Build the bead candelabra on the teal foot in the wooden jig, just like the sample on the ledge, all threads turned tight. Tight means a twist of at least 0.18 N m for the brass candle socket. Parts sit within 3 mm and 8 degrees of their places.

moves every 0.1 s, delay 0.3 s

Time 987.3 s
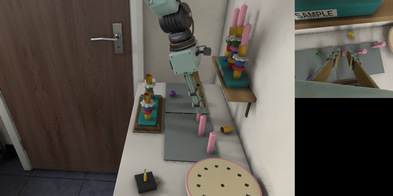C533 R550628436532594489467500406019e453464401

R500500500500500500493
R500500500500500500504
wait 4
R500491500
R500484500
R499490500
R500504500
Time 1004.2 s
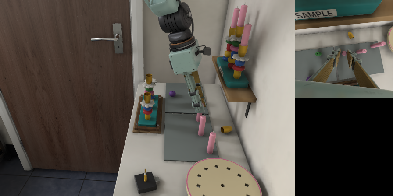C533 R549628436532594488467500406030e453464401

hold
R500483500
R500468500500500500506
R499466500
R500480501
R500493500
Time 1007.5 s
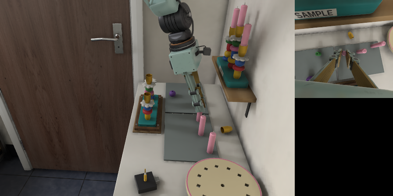C533 R549628436532594488466500406018e453464401

R500504500
R501512500
R501510500
R500506501
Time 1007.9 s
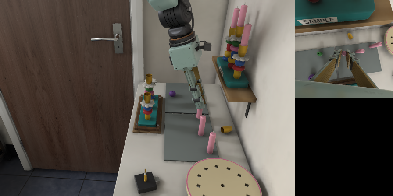C533 R549625436532594488466500406018e452462401

hold
hold
hold
R500500499500500500511
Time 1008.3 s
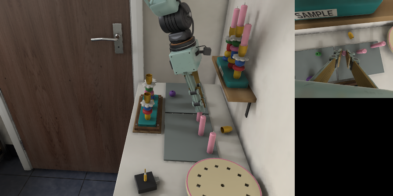C533 R549628436532594488466500406018e453464402

hold
R500500500
hold
hold
hold
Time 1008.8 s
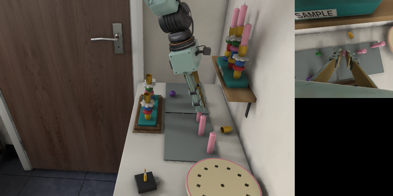C533 R549628436532594488466500406022e453464401

hold
hold
hold
hold
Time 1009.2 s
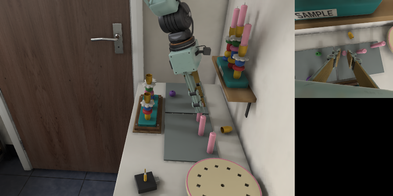C533 R549628436532594488466500406030e453464401

hold
R500483500
R500468500500500500506
R499466500
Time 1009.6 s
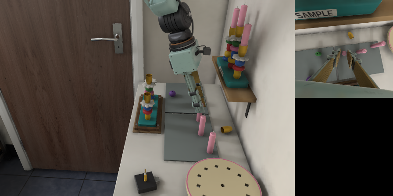C533 R549628436532594488466500406030e453464401

R500481500500500501500
R500493500500500501500
hold
hold
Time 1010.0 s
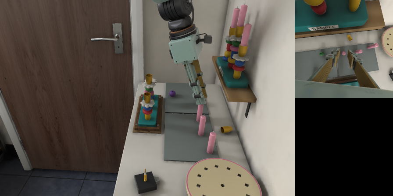C533 R549617436532594489467500406036e449457399

hold
hold
hold
R500515500
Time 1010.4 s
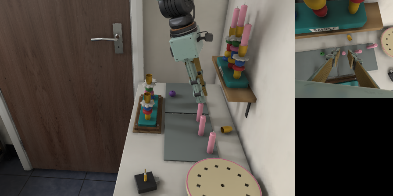C533 R549616436532594489467500406036e449456399

R501530500
R501533500
R500522499
R500509500
R500505500
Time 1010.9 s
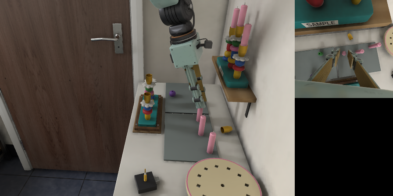C533 R550626436532594488466500406036e452462401

hold
R499499500500500500478
R500500500
hold
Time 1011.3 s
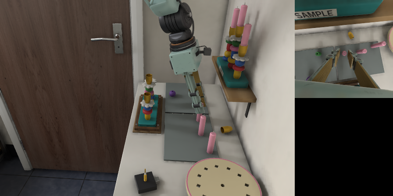C533 R549628436532594489467500406036e453464401

hold
hold
hold
R500500500500500500493
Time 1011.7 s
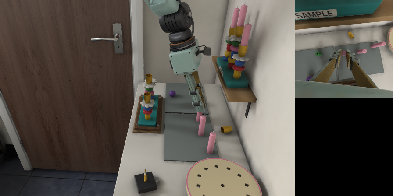C533 R549628436532594489467500406019e453464401

R500500500500500500504
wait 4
R500491500
R500484500
R499490500
R500504500
R501512500
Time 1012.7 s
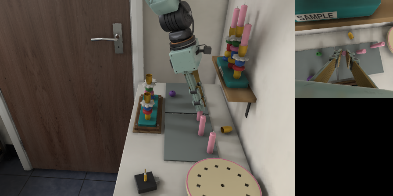C533 R549624436532594489467500406019e452462401

R500510500
R500506500
hold
hold
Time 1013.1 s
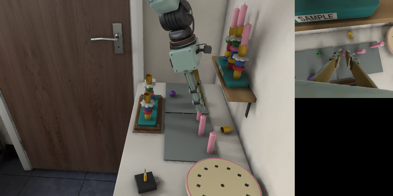C533 R549627436532594489467500406019e453463401

hold
R500500500500500500511
hold
hold
hold
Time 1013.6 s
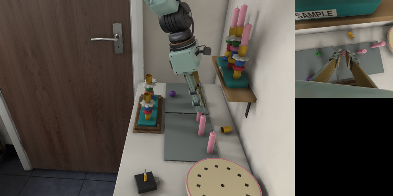C533 R549628436532594489467500406019e453464401

hold
hold
hold
hold
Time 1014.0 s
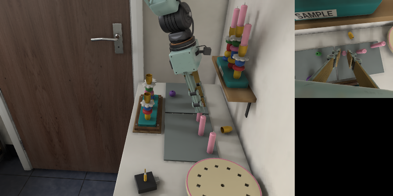C533 R549628436532594489467500406030e453464401

hold
hold
hold
hold
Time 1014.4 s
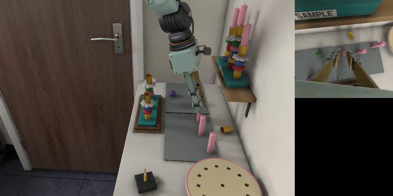C533 R549628436532594489467500406030e453464401

R500483500
R500468500500500500506
R499467500
R500481500
R500493500
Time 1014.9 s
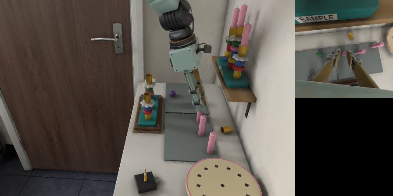C533 R549621436533594489467500406030e450459400

hold
hold
hold
hold
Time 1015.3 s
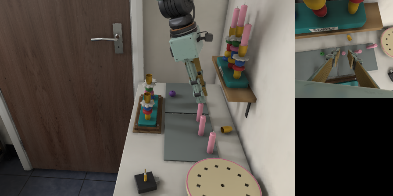C533 R549616436532594489467500406036e449456399

hold
R500516500
R500530500
R501533500
R500522499
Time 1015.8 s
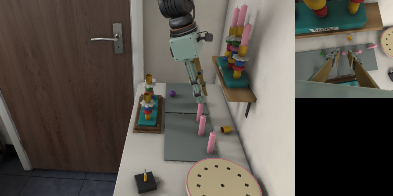C533 R549617436532594489467500406036e449458399

R500510500
hold
hold
R500499500500500500478
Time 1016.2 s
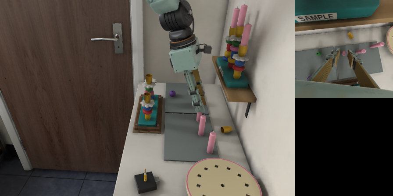C533 R549628436532594488467500406036e453464401

hold
hold
hold
hold
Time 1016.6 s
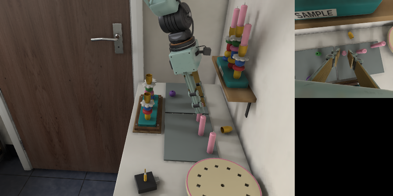C533 R549628436532594489467500406034e453464401

hold
R500500500500500500493
R500500500500500500504
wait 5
R500491500
R500484500
R499490500
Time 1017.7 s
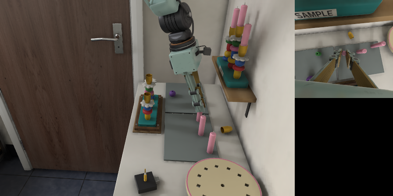C533 R549628436532594489467500406018e453464401

R500504500
R501512500
R500510500
R500506500
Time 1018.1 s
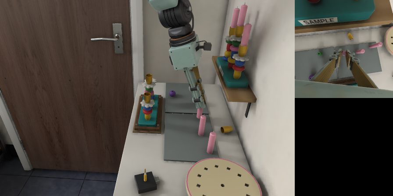C533 R549625436532594489467500406018e452462401

hold
hold
R500500500500500500511
hold
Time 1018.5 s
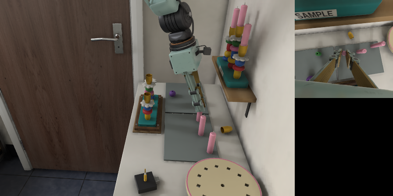C533 R549628436532594489467500406018e453464401

hold
hold
hold
hold
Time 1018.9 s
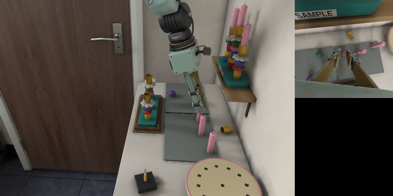C533 R549628436532594489467500406030e453464401

hold
hold
R500483500
R500468500500500500506
R499467500
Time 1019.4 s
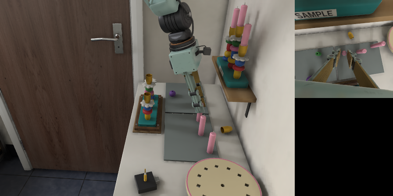C533 R549628436532594489467500406030e453464401

R500481501
R500493500
hold
hold
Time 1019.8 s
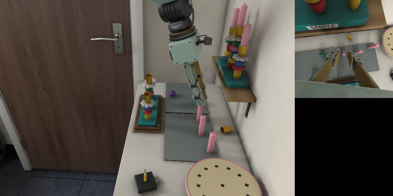C533 R549617436533594489467500406036e449457399

hold
hold
hold
R500515500
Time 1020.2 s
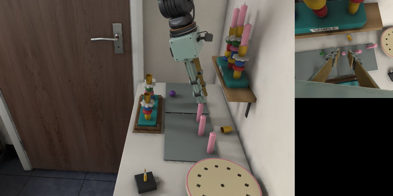C533 R549616436532594489467500406036e449456399

R500530500
R501533500
R500522499
R500509500
hold
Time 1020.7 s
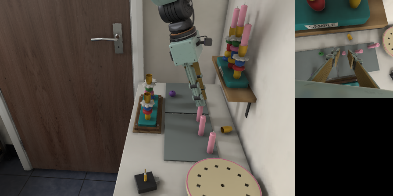C533 R549624436532594488466500406036e452462401

R500501500
R500500500500500500478
hold
hold
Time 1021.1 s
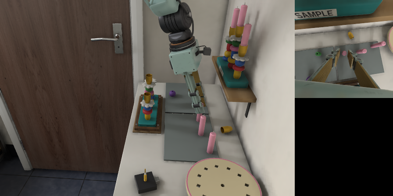C533 R549628436532594488467500406036e453464401

hold
hold
hold
hold
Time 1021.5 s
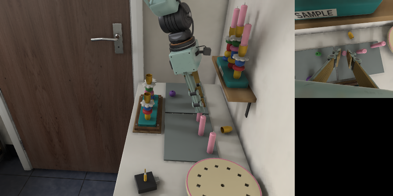C533 R549628436532594488467500406019e453464401

R500500500500500500493
R500500500500500500504
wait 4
R500491500
R500484500
R499490500
R500504500
R501511500
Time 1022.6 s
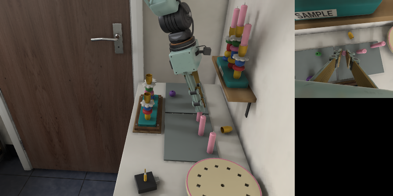C533 R550626436533594488467500406019e452462401

R500510500
R500506501
hold
hold
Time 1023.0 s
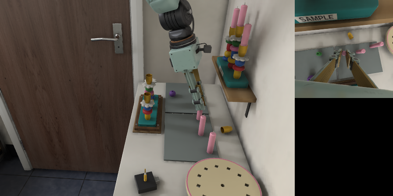C533 R549627436532594488467500406019e452463401

hold
R500501500500500500511
hold
hold
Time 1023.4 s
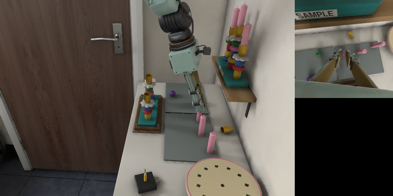C533 R549628436532594488467500406019e453464401

hold
hold
hold
hold
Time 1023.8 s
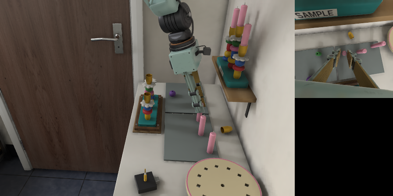C533 R549628436532594488467500406030e453464401

R500483499
R500467499500500500506
R499466500
R500481501500500501500
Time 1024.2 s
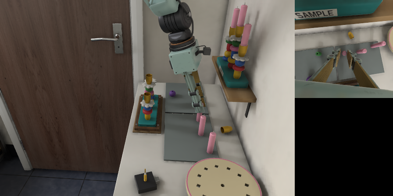C533 R550626436533594488467500406030e452462401

R500494500
hold
hold
hold
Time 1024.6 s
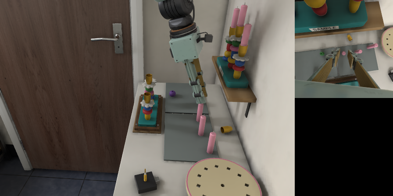C533 R549616436532594489467500406036e449456399

hold
hold
R500515500
R500529500
R501533500
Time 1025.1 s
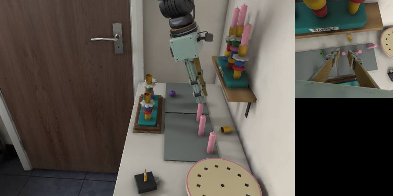C533 R549616436532594489467500406036e449457399

R500522499
R500510500
hold
hold
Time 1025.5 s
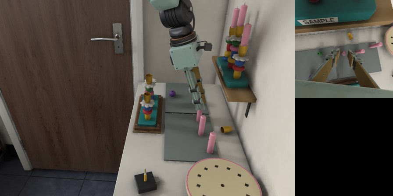C533 R549626436532594488466499406036e453463401

R500499500500500500478
R500500500
hold
hold
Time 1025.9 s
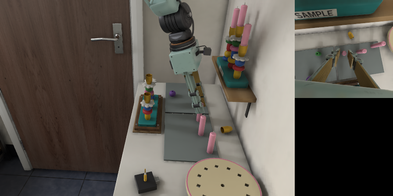C533 R549628436532594488467500406036e453464401

hold
hold
hold
R500500500500500500493
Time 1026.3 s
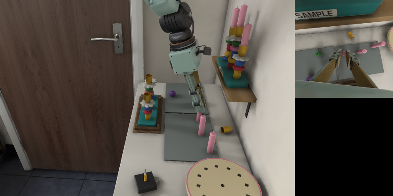C533 R549628436532594488467500406018e453464401

R500500500500500500504
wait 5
R500491500
R500484500
R499490500
R500504500
R501512500
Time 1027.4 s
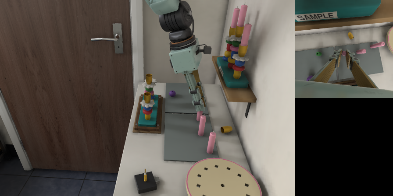C533 R549624436532594488467500406018e452462401

R500510500
R500506500
R500502500
hold
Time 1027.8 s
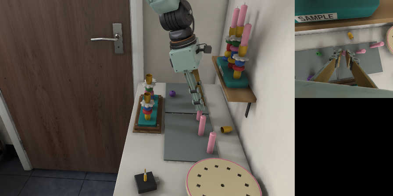C533 R549628436532594488467500406018e453464401

hold
R500500500500500500511
hold
hold
hold
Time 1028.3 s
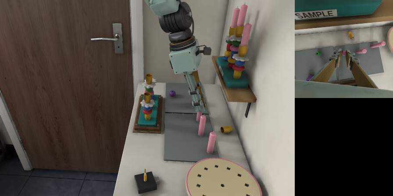C533 R549628436532594488467500406018e453464401

hold
hold
hold
hold
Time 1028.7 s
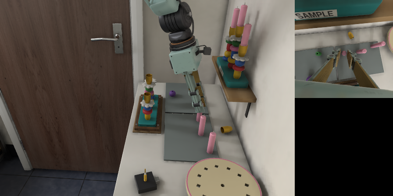C533 R549628436532594488467500406030e453464401

hold
R500484500
R500468500500500500506
R499467500
R500481500
